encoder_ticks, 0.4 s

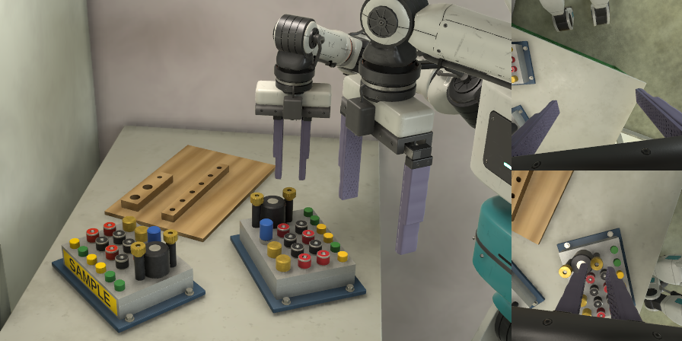R joints 46 81 -22 122 -83 114 156, 332 -391 161, 1 0 -100, -88 47 -1, 31. L joints 139 13 -111 74 -43 98 -125, 437 57 344, 0 0 -100, 0 100 0, 128. Torso joints 318. Base. Camera 946 826 894, -36 -80 -47, -91 40 1
2570,2965,1799,3431,1105,3342,3826,31,3628,2195,790,2888,1558,3158,628,128,318,0,0,2048

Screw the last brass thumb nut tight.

2946,2962,1468,3395,1169,3361,3761,71,3626,2195,789,2891,1557,3155,630,128,319,0,0,2048
